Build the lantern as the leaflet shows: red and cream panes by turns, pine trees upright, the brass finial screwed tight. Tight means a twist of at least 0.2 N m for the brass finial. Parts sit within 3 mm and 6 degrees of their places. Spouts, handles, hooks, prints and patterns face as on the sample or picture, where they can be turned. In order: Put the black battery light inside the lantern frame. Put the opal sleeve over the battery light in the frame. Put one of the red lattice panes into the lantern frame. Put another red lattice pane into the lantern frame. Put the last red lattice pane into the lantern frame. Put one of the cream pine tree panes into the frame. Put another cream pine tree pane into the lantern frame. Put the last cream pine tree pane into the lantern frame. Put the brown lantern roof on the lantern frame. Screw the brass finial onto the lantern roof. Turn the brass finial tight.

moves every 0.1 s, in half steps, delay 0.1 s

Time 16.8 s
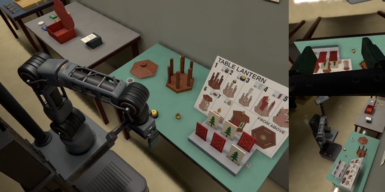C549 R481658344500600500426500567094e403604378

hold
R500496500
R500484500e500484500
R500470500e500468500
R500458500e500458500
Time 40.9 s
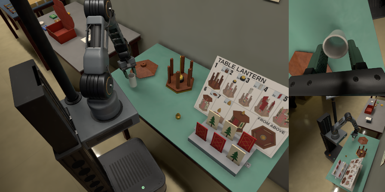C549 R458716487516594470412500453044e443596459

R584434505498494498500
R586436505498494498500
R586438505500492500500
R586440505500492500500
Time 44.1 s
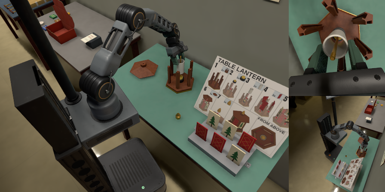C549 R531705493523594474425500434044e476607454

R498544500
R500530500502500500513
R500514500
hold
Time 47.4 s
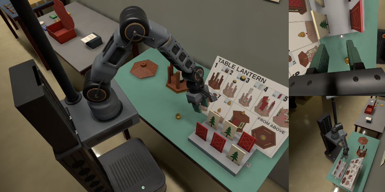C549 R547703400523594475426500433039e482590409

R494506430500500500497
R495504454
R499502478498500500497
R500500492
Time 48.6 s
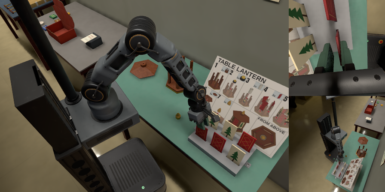C549 R547712384523594474426500433018e488595401

hold
R500498500500500500482
hold
hold
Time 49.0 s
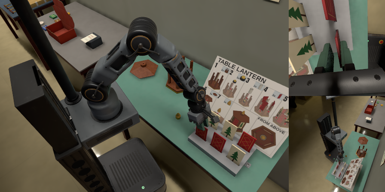C549 R547713384523594475426500433018e488596401

hold
hold
hold
hold
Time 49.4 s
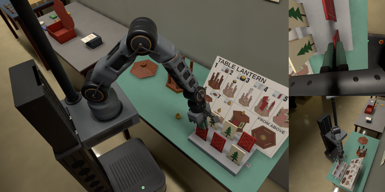C549 R547713384523594475426500433003e488596401

hold
R500480500
R500458502
R500434508502494500500
R501420520502488500500
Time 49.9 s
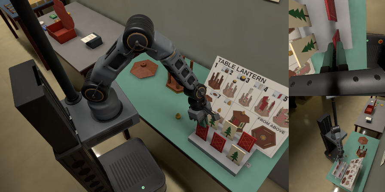C549 R547707384523594475426500432003e485593401

R503414544500484502500
R502422568500480502500
R505430584502478502500
R503436590502480502500
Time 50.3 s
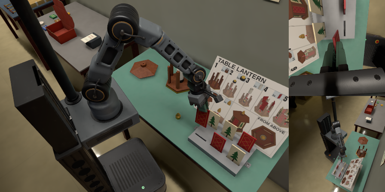C549 R547692393525594478434500425003e474585405

R504438594502480502500
R502442594502480500500
R500444596502480500500
R498446598500480502500
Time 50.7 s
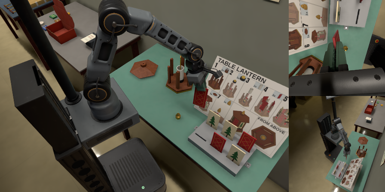C549 R547677415528595484448500415003e466581410

R498452600500480502500
R496454600502478502500
R494456603502478502500
R490458603502480502500
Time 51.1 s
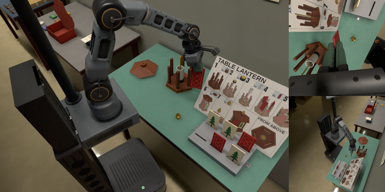C549 R546667436528595488462500407003e462580415

R488464603500480502500
R486466605500480502500
R484470605502480502500
R482474607502478502500
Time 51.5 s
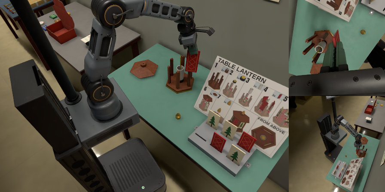C549 R544660456528596492474500403003e461580421

R480478607502478502500
R479482608500480502500
R476488606500480500500
R472496606502478500500
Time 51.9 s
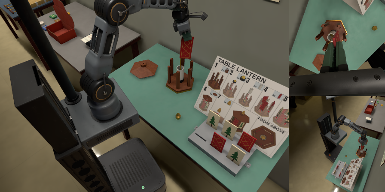C549 R540655479528596497490500401003e463583429

R472512602502476502500
R474532594500474502500
R482558569500476502500
R487574545500478502500
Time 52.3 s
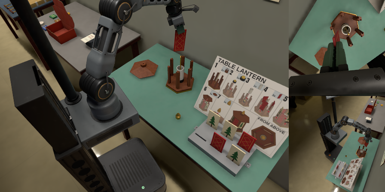C549 R534657500527596502507500400003e465588439

R493568520502482502500
R498548506502490502500
R500522498500496500500
hold
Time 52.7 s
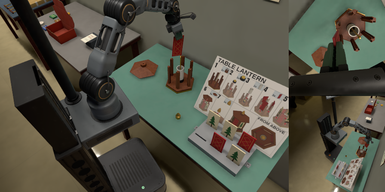C549 R532671507525597506520501402003e467592444

R500500500
hold
hold
R502504500500500502500
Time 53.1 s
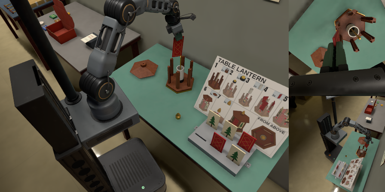C549 R532672506526597505520500402003e467592444

R502508502
R504508502
R504506502
R504506500
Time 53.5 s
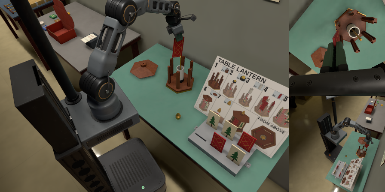C549 R533673507525597505520500402003e468593445

R504506500
R500508500502500498500
R496508500502498496500
R498506498
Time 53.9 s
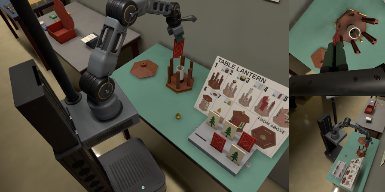C549 R533675507526596506520501402003e469594445

R500502500
hold
hold
R492512498502500492500
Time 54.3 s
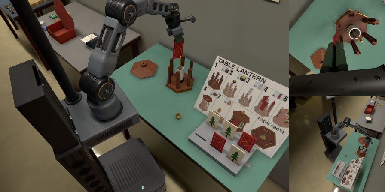C549 R533676507526596506521501402003e468594445

R486526497503500488500
R488548497503500490500
R494564498
R498574500500500498500
